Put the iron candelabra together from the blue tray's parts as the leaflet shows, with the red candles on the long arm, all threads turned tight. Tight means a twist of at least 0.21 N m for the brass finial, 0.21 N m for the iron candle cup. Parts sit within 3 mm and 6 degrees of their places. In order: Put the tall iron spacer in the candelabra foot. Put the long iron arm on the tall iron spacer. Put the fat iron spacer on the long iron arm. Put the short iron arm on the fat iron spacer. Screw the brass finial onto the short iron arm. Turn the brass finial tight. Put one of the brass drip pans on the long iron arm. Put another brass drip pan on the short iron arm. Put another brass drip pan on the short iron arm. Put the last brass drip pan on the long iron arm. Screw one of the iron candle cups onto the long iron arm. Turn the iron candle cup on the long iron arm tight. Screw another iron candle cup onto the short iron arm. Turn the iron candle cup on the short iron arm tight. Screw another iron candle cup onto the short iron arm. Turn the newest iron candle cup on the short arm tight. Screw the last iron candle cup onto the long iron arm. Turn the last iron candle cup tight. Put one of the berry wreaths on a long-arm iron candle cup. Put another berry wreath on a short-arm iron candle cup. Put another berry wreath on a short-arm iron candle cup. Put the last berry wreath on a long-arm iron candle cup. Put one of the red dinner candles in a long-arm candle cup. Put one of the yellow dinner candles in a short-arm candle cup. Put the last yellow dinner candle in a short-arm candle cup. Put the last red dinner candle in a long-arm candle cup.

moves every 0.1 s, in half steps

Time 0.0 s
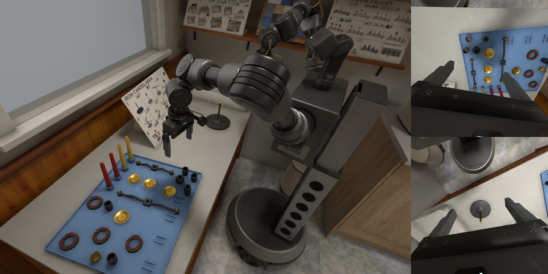C540 R572612483500600500444500417110e621530529 L488634396500600500443500418110e533549354

hold
R508500493500498500500
R522500481500492500500
R539500467500486500500
R555500457500480500500
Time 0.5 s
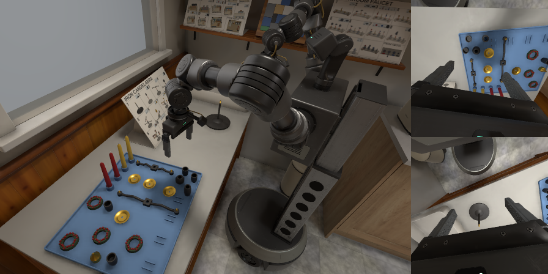C540 R577612479500600500450500414110e622529528 L488634396500600500443500418110e533549354

R565498453500478500500
R572498453500476500500
R563500463498480499500
R552500473498484499500
R531500485499490497500
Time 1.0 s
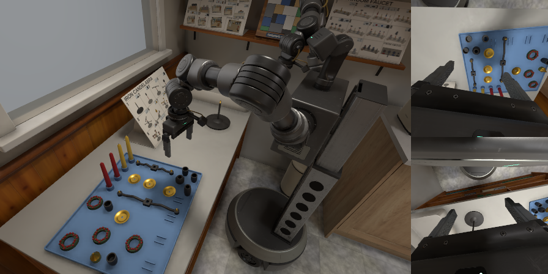C540 R593612469499600500466500406110e625527527 L488634395500600500443500417110e533549354

hold
R503500499500498500500
hold
hold
R500496500 L502494501
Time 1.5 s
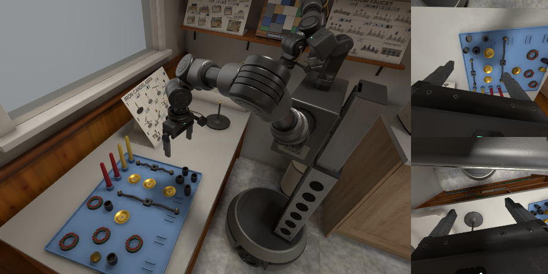C540 R594612468500600500467500406110e626527527 L488634395500600500443500418110e533549354

R500486500e503484497 L502484501e500484500
R500470500e503466497 L500470500e500470500
R501456498e501456498 L500458500e500458500
R500448500e504454500 L500448500e504452502
R500448500e504456500 L500448500e504452502
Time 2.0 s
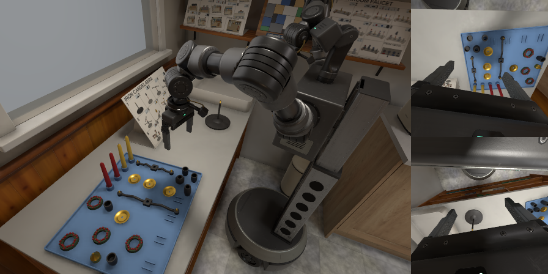C540 R593601468500600500467500406110e627519527 L488623395500600500444500417110e534540354

R502454501e502458501 L502454501e502456501
R502460501e500458500 L502460501e500460500
R500462500e500458500 L500460500e498460499
R500458500e500458500 L500458500e500458500
R500454500e500456500 L500454500e500456500
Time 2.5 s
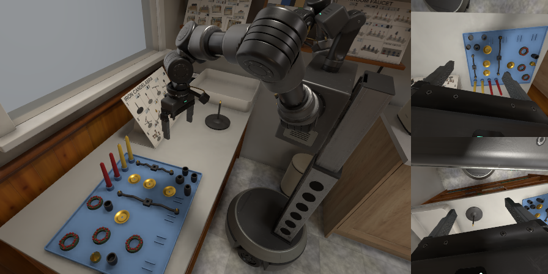C540 R594590468500600500467500406110e627508527 L488612395500600500444500417110e534529354

R502458501e498458499 L502458501e500458500
R502458501e500458500 L502458501e500458500
R500460500e498458499 L500460500e498460499
R498468499e494460499 L500468500e495462498
R500484500e491474500 L500484500e495476498
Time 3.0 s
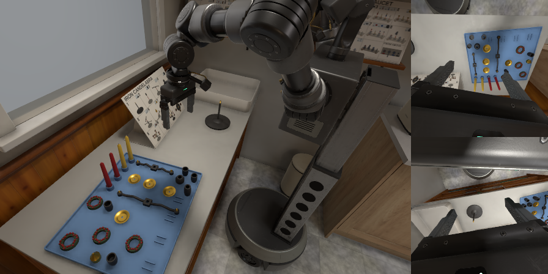C540 R594580468500600500467500406110e627496527 L488602396500600500443500418110e533518354

Re496490500
hold
hold
hold
hold
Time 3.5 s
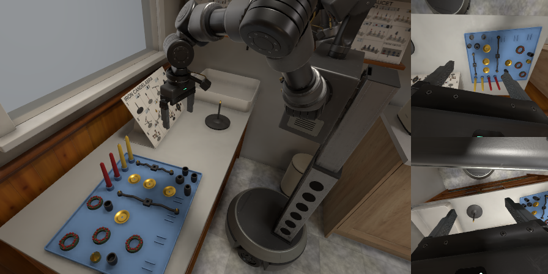C540 R594580468500600500467500406110e626495527 L488602395500600500443500418110e533517354

L500498500 B500500497
B500500489
B500500477
L500498504 B500500465
B500500455
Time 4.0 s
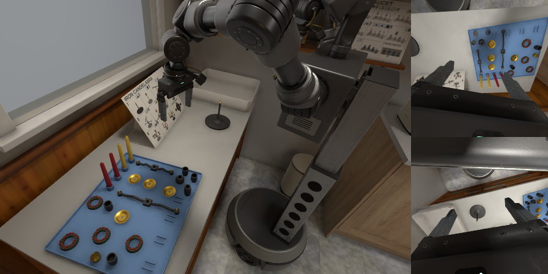C540 R596580471500600500460500408110e631495527 L484602407500600500437500422110e528517360

B500500446
L501500503 B500500437
L501500503 B500500430
B500500426
B500500422
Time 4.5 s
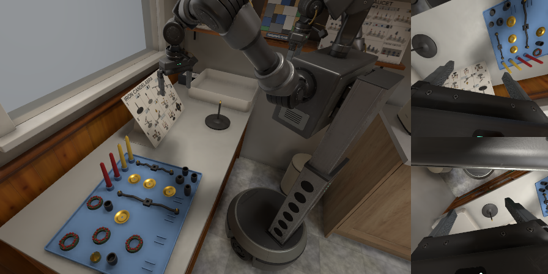C540 R604580481500600500438500421110e652495527 L481602447500600500420500440110e512517389

R503500503 B500500421
B500500420
L500498500 B500500423
R501498498 B500500426
B500500430
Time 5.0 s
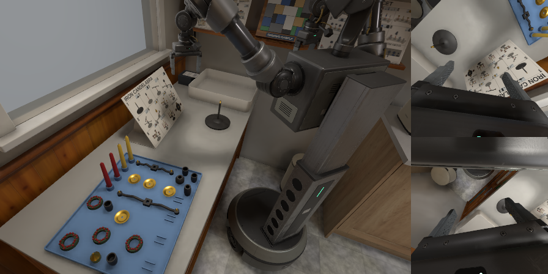C540 R618580490500600500418500442110e676495520 L489602492500600500406500465110e502517428

B500500437
B500500444
L501500498 B500500455
B500500464
L499500497 B500500476
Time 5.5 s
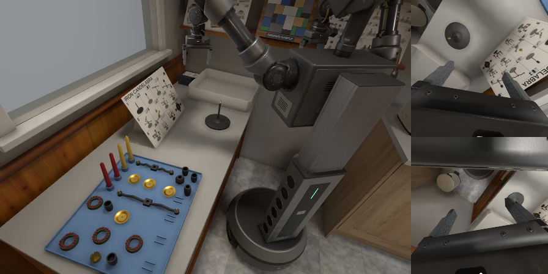C540 R627580493500600500410500457110e690495511 L500602518500600500402500482110e502517455

L497500497 B500500487
L497500497 B496500496
R498500499 B485500500
L500498496 B469500501
R501498487 B456500501
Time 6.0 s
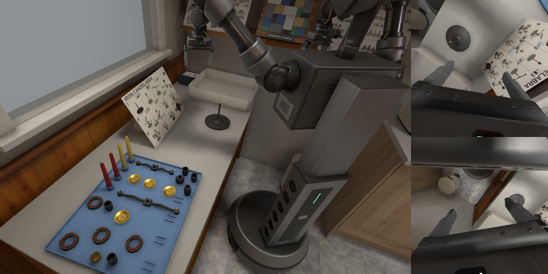C540 R628581486500600499409500459110e693495504 L502603512500600499401500484110e503517451

B447500501
B445500501
B449500500
B458500500
B473500500
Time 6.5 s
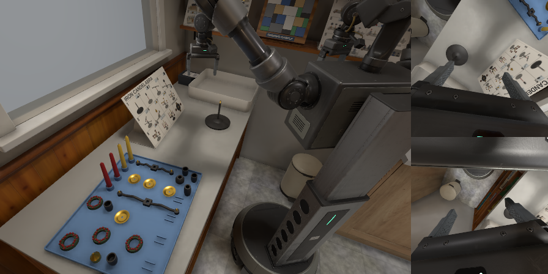C540 R633580458500600501409500458110e697495477 L507602484500600500401500484110e508517424

B489500501
B500500507
B504500517
B507500530
L498500495 B509500542
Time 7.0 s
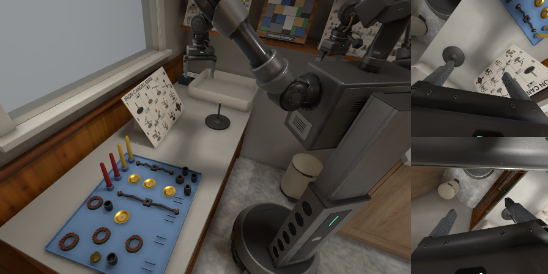C540 R629580459500600500412500453110e694495478 L502602477500600500403500477110e507517417

L498498490 B510500553
B512501561
B514501568
L499500502 B515501574
B515501575
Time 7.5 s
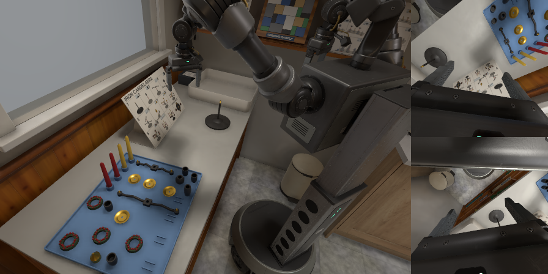C540 R615580460500600500426500433110e674495494 L487602446500600500411500454110e507517391

B516501579
B515501578
L501500498 B515501577
B514501572
R500500500 B513501565
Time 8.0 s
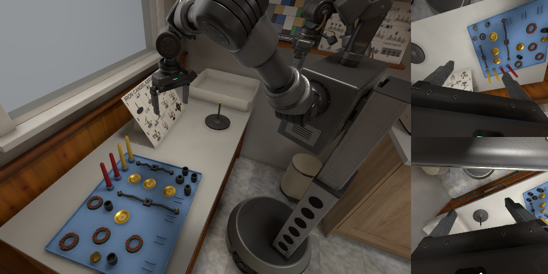C540 R599580457500600500447500415110e646495506 L480602408500600500427500432110e514517360

B511501557
B510501549
L502500501 B508500537
L501500503 B505500525
R503500503 B503500514
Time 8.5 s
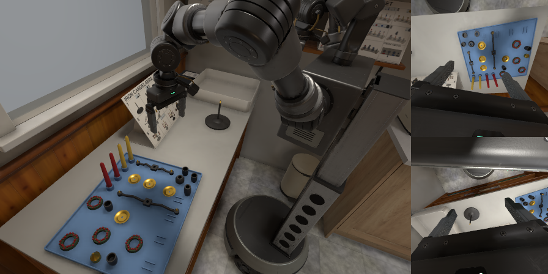C540 R591580453500600500460500408110e628495510 L480602388500600500438500422110e522517344

L502498505
hold
hold
hold
hold
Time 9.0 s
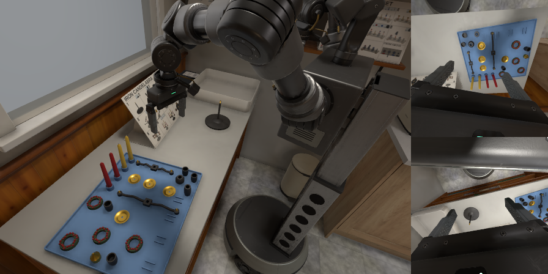C540 R591580454500600500461500408110e627495510 L480602388500600500438500421110e523517343

hold
L499500497500502500500
L499500493501506503500
L499502487501510503500
L497502481501514503500
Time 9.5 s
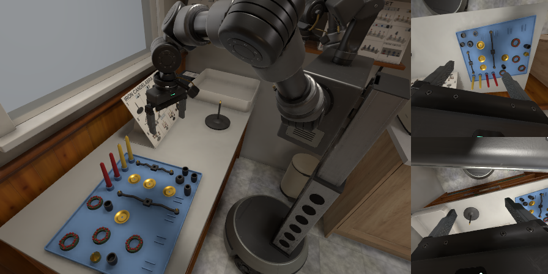C540 R591580454500600500461500408110e627495510 L480603386499600501434500425110e523518342

L496504474501518503500e513500482
L493506471502524505500e517502477
L496508465501528507500e519506471
L497508463501532507500e519508467
L497510459501536507500e521510463
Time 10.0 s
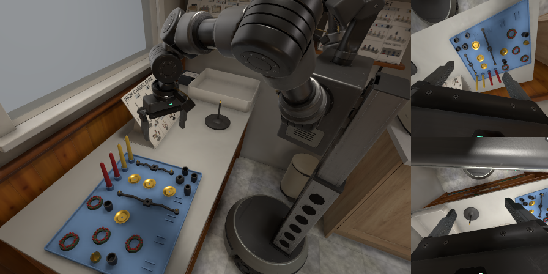C540 R591580454500600500461500408110e627495510 L479604378494600503418497443110e528519335

L498516455501538507500e523514460
L498520455502542510500e525518459
L500524456502546510500e526520457
L503526455500550511500
L505532456500554511500
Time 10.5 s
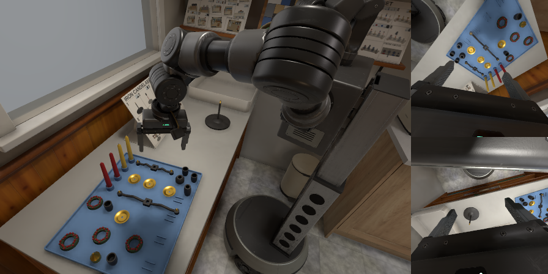C540 R591580454500600500461500408110e627495510 L479611366488599509402490482110e534524324

L507536459500556511500
L509540467499558513500
L511546470500562515500
L513550475500566515500e522544457
L515550482498568514500e518548460
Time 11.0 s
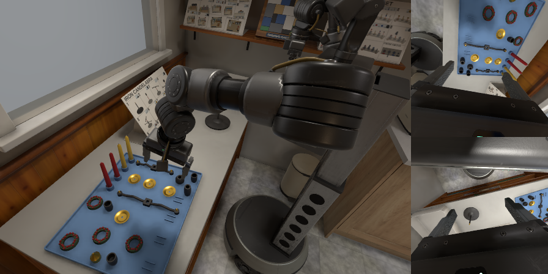C540 R591580454500600500461500408110e627495510 L481622358483597517410478537110e540534311

L515552491497568516500e515550463
L516556498498568519500e513552466
L515554505497568521500e512554468
L517554512497570521500e508556473
L517552521496570523500e504556477
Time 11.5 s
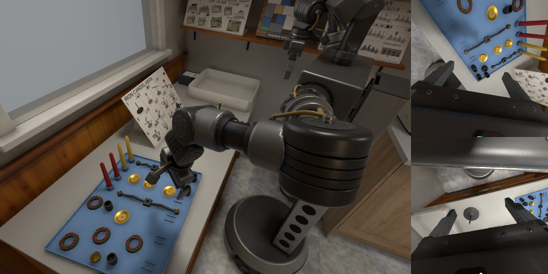C540 R591580454500600500461500408110e627495510 L485637359480594527454467582110e543548303

L517550525496570523500e499552482
L517548530496568524500e498552484
L517546534496568524500e494552489
L516542538496566524500e493546490
L517538541497564527500e494546493
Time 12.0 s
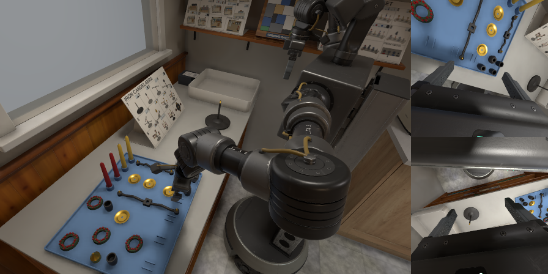C540 R591580454500600500461500408110e627495510 L489649367479591536518467593110e542562299

L517532541497560527500e493542497
L515528540495558526500e490540498
L516526538496554524500e488536501
L513522539496550524500e488532501
L511518534496546523500e491528500
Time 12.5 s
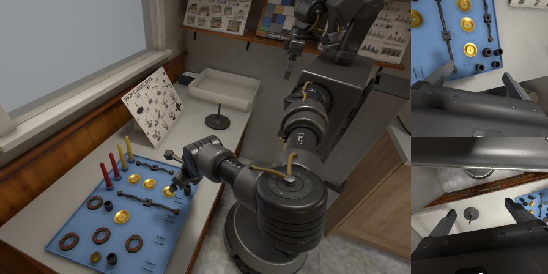C540 R591580454500600500461500408110e627495510 L493656378479587543567481572110e540572299

L512516532496542523500e489526506
L511512529495538520500e490522502
L510510526497532516500e489518504
L507508523498528514500e489514506
L507508519497524512500e493512501
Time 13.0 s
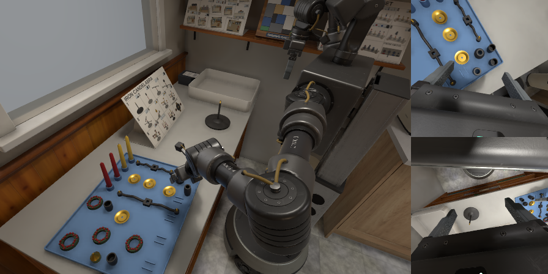C540 R591580454500600500461500408110e627495510 L496660385479585548588495548110e537578300

L505504513498518510500
L504502511499512508500
L504502506499508506500
hold
L502500501
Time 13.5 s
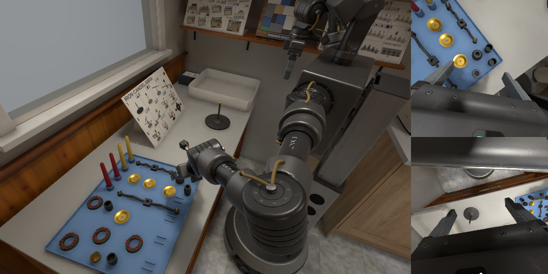C540 R591580454500600500461500408110e627495510 L497660386478585549592500540110e536579300

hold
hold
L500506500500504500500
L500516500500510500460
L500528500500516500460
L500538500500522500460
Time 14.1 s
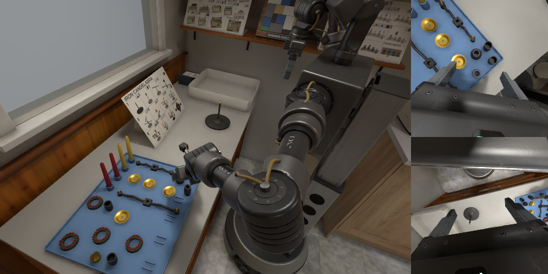C540 R591580454500600500461500408110e627495510 L497664387483585550595500532093e534579301

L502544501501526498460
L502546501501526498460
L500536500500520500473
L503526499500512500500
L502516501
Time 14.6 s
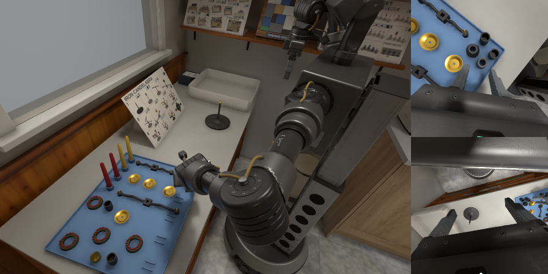C540 R591580454500600500461500408110e627495510 L497674386493585553599499515044e529581304

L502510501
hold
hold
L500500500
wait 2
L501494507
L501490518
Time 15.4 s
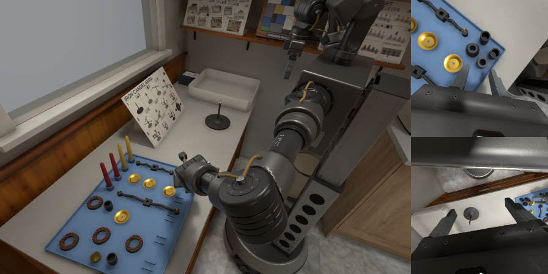C540 R591580454500600500461500408110e627495510 L497675387492585553599499515044e528581305

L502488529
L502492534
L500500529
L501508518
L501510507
